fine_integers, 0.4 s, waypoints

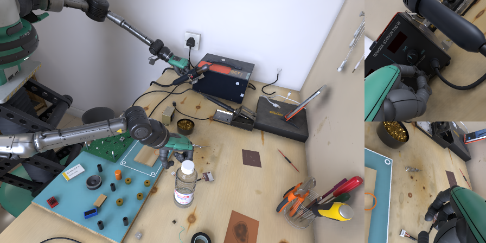R 624 -329 48, 12 -18 -98, 82 57 0, 8, tips 17 31 106, 18 63 108, 7 43 74, -10 40 66, -21 39 60. L 700 257 11, 42 -3 -91, -80 47 -38, 0, tips 33 -78 95, 28 -99 125, 5 -40 64, -9 -38 59, -22 -37 54. Base. Camera 577 -736 558, 9 76 -64, 100 -6 7
62369,-32865,4752,13719,26085,-1543,762,1729,3051,10618,1775,6314,10791,664,4313,7385,-1011,4012,6605,-2098,3868,5956,69966,25729,1070,-14150,23780,-3427,0,3265,-7774,9478,2796,-9905,12477,512,-4009,6369,-948,-3765,5867,-2164,-3721,5421,0,0,0

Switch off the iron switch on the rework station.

62486,-32905,4625,13726,26104,-1553,810,1727,3045,10617,1724,6375,10779,663,4315,7397,-1019,4001,6606,-2074,3932,5948,69695,25788,1331,-14205,23784,-3394,0,3302,-7804,9525,2905,-11633,11868,512,-4011,6360,-951,-3772,5860,-2156,-3672,5460,32,-6,-9
